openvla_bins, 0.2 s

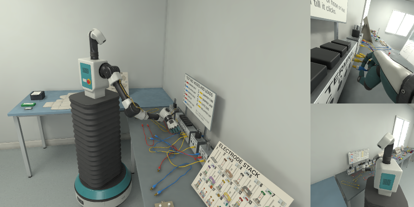R 195 246 1586, 46 89 5, 9 1 -100, 1, tips 18 35 106, 21 57 108, 6 45 62, -10 43 56, -22 42 51. Base. Camera 846, 4 -93 -37

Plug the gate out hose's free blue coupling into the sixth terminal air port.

132 128 129 128 128 128 0 128 128 128 128 128 128 128 128 128 128 128 128 128 128 128 128 128 128
